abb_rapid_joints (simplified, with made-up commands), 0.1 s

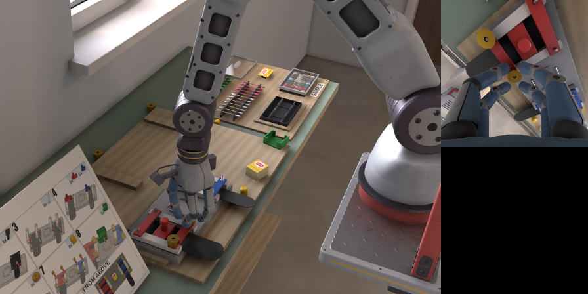R joints -18 39 130 0 11 51, 647 128 75, 0 0 -100, 85 -53 0, 14, tips 18 -15 147, 18 15 147, -18 15 147, -18 -15 146. Torso joints 462. Camera 245 1003 899, 30 -77 -56, -91 -40 6
MoveAbsJ [-18.2,38.8,129.8,-0.3,11.2,50.7], v10, fine, tool0;
g_MoveTo 13.6;
Set_thumb [18.1,-14.9,146.9];
Set_index [18.4,14.7,146.7];
Set_middle [-18.4,14.6,146.6];
Set_ring [-18.4,-14.7,146.3];
Set_torso [462.2];

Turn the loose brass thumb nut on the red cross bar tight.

MoveAbsJ [-18.2,38.9,129.8,0.0,11.1,43.5], v20, fine, tool0;
g_MoveTo 20.0;
Set_thumb [18.1,-17.7,146.9];
Set_index [18.4,18.3,146.7];
Set_middle [-18.4,18.3,146.5];
Set_ring [-18.4,-18.5,146.3];
